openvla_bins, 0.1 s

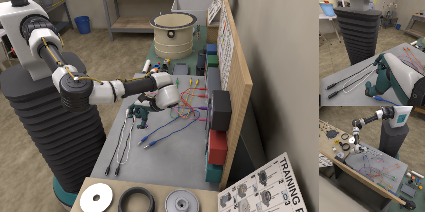R -106 70 939, -41 83 38, -51 -55 66, 37, tips 15 12 113, 15 83 113, 6 43 74, -10 40 66, -22 39 60. Base. Camera 1583, -5 -77 -64

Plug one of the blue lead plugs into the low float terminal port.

128 128 128 128 128 128 97 128 128 128 128 128 128 128 128 128 128 128 128 128 128 128 116 120 139
